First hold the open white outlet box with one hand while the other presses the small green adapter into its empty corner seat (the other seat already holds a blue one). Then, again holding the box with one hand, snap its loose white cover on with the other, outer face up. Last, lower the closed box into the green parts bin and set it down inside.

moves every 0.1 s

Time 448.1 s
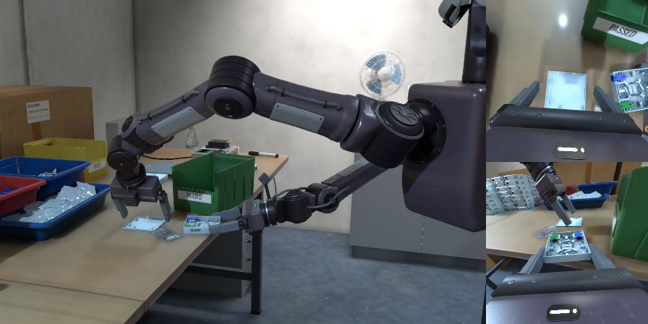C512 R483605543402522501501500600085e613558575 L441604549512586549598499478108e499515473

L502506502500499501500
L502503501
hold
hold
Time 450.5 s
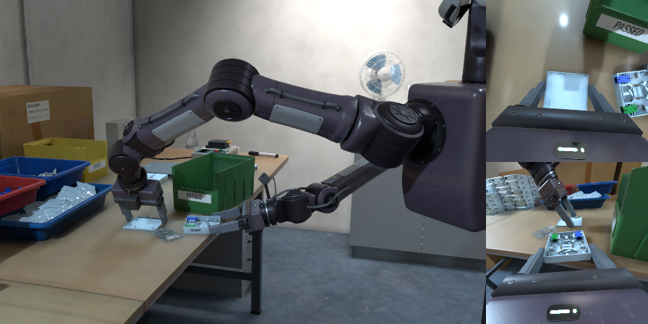C512 R483605543402522501501500600095e613558575 L441606550511586549598500479086e499516474

hold
hold
R504496499 L502495499
R508492499 L502490499
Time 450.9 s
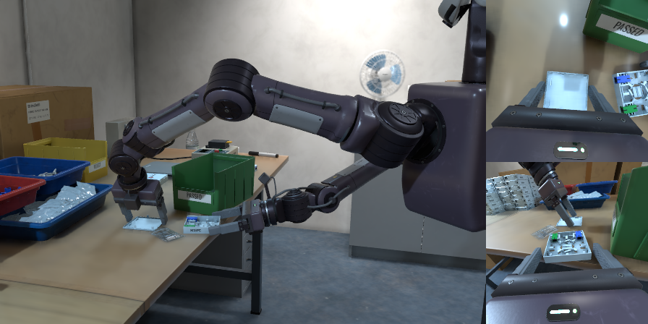C512 R483605543402522501501500600102e614558576 L441606550511586549598500479086e499516474

R513486501499500501500 L503483499501500500500
R518480501498500501500 L504474500503500500500
R520471503494502501500 L509468502508499499500
R518463505487503501500 L516465504516498497500
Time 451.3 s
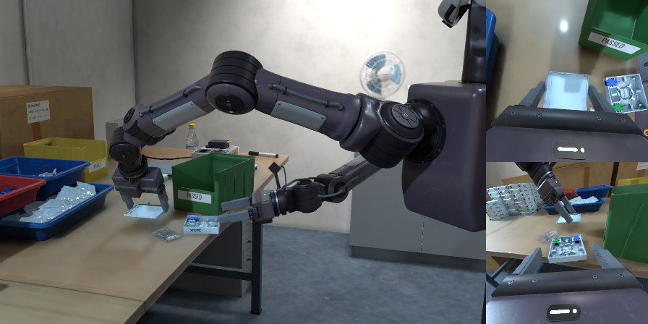C512 R490596544402521502503505600102e619554583 L443596551511583554598500480086e500512468

R515457508482504501500 L520465505523497495500
R513455510479506501500 L522465506527497494500e504538445
R512455511478506502500 L524466506528497494500e507559450
R511458511479505502500 L524467507527497494500
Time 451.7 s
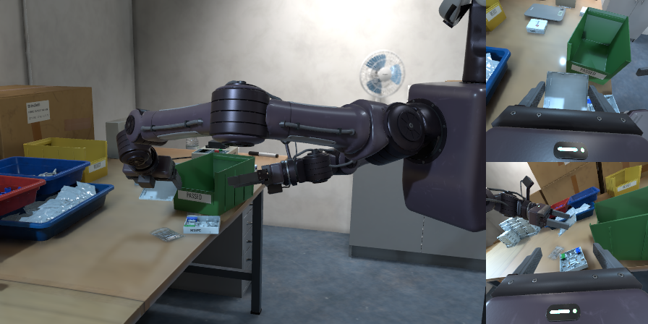C512 R495577548402520503510535593102e628554590 L452581553513556582599499484086e503529445

R510459511479505502500 L524467507526498494500e514575476
R511456511478506502500 L526467505527498493500e518567484
R512453511477506502500 L526465502529498492500e524559487
R513451511476506503500 L525460502531498493500
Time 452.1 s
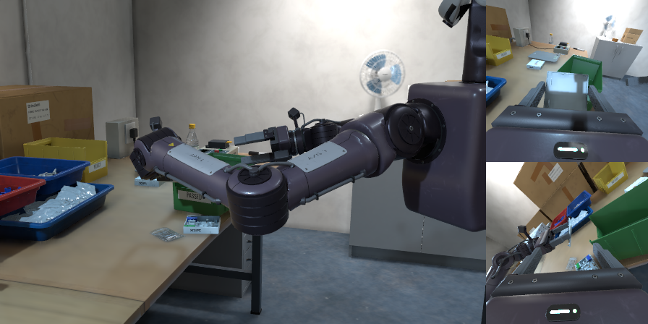C512 R500558553402519505516564575102e633556593 L462567557514517598599495487086e511559436

R513452512476506503500 L525461502531499493500
R512452513476505503500 L525461502531499493500
R511454511477505503500 L525461502531499493500
R507462509481504502500 L525462501530500493500
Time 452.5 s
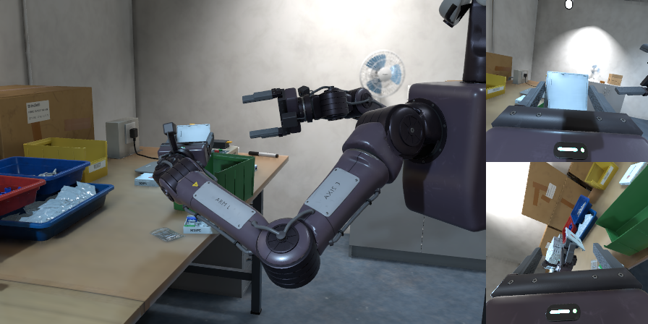C512 R505538559402517507518587546102e634560592 L472550557510470595599491486086e524582439

R501472506486503502500 L525463500530500493500
R494485503492502501500 L524464499530500493500
R489495500497501501500 L523467498528501494500
R490500498 L518475498521501496500
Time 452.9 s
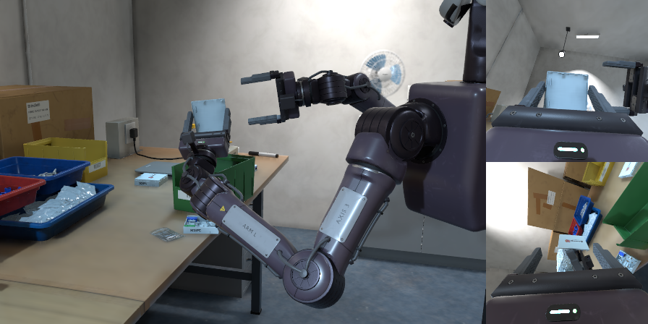C512 R502530560402516507518593533102e629559589 L482535557506432573598488481086e537599453

R494501498500500500500 L512484498513501498500
L506492499507500499500
L503497499
hold
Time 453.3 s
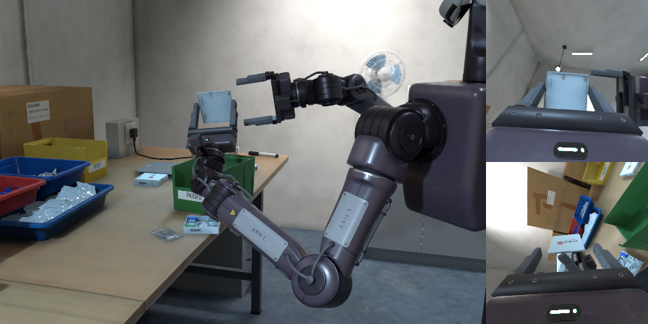C512 R500531560402516507518593532102e628558589 L485530557504423563597489480086e540603459

hold
hold
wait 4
L501500500
hold
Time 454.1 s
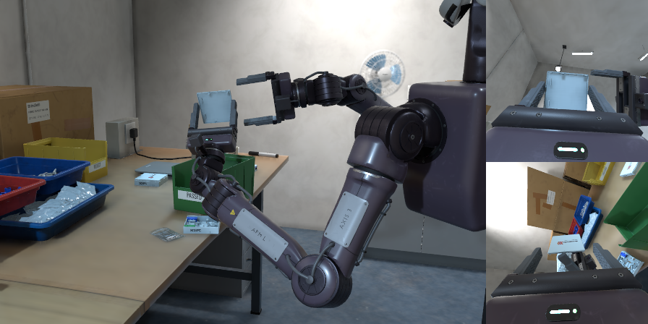C512 R500531560402516507518593533102e628558589 L485531557504423563597489480086e540603459

hold
hold
R499499499
R496500498
R492501496
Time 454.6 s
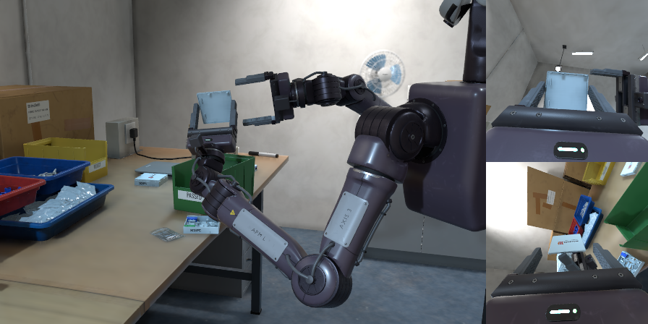C512 R499531560402516507518593533102e627558588 L485531557504423563597489480086e540603459

R489501495500501501500
R487501496
R486501497
R486501499
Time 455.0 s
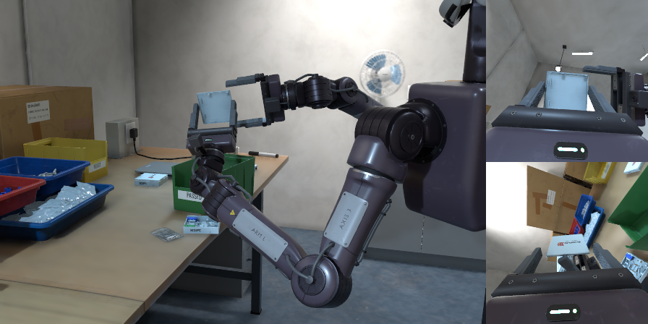C512 R493532558402516508517593532102e623556586 L485531557504423563597489480086e540603459

R487502500
R491501501
R495499500
R499499500
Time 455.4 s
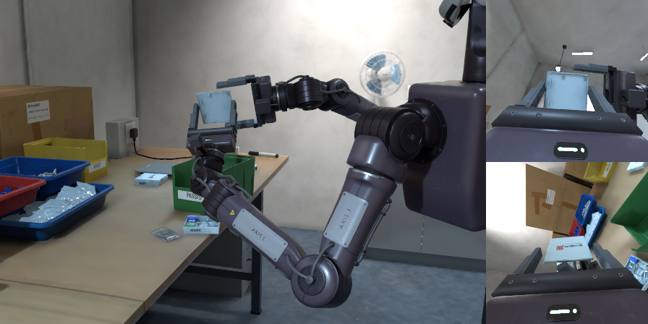C512 R488533558402516508517593532102e620555584 L485531557504423563597489480086e540603459

hold
R501499500500500500479
hold
hold
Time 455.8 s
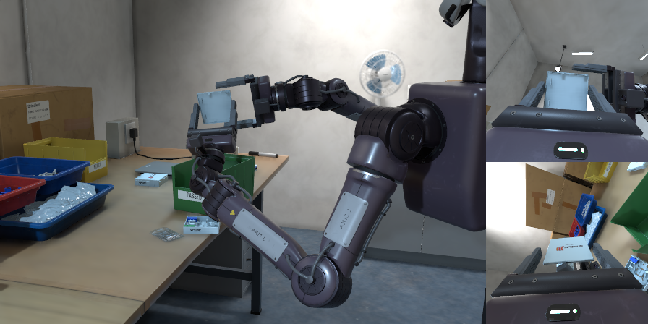C512 R488533558402516508518593532102e620555584 L485531557504423563597489480086e540603459

hold
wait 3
R502498499500500501494
hold
hold
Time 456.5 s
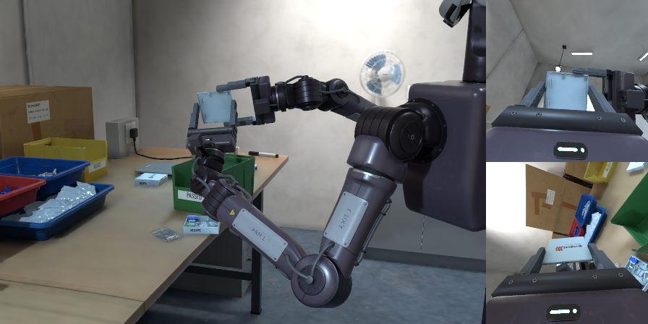C512 R488533558402516508518593532086e620555584 L485531557504423563597489480086e540602459

hold
hold
hold
R502497499
hold
hold
R502498499
hold
L502499500500500500500
hold
hold
hold
L501499499500500500516
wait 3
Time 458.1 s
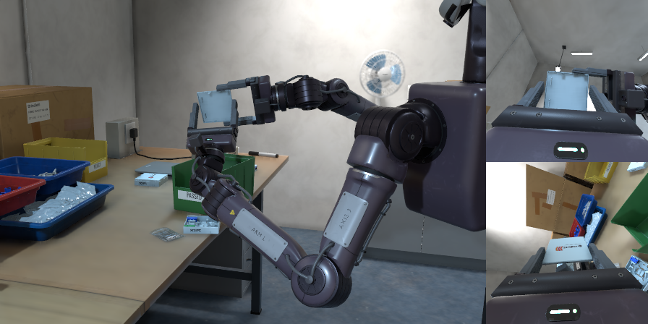C512 R488532558401515508517593532086e620555584 L485530557504422563597489480097e540603459

L502499500
hold
L501500498
L500504494
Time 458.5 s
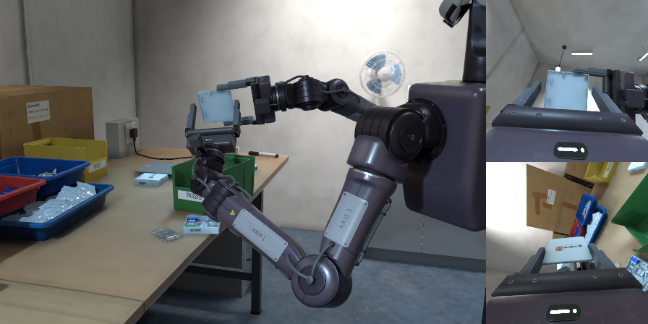C512 R488532558401515508517593532086e620555584 L485531557504422563597489480102e540603459

L500509488499500500500
L499514481
L497516478499500500500
L490513480497500501500
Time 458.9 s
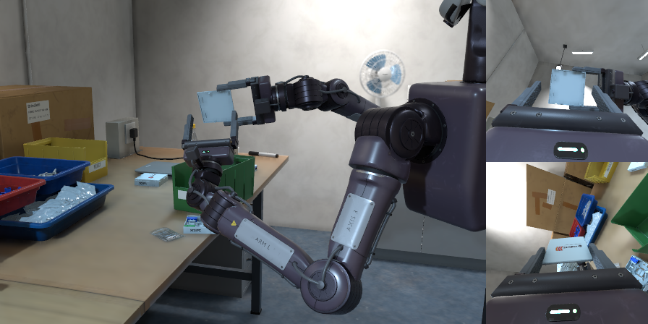C512 R488532558401515508517593532086e620555584 L483538548504424565597488480102e544602453

L481504487493500502500
L470492497488499503500
L461484506482499504500
R502499500501500500500 L459478511478499505500
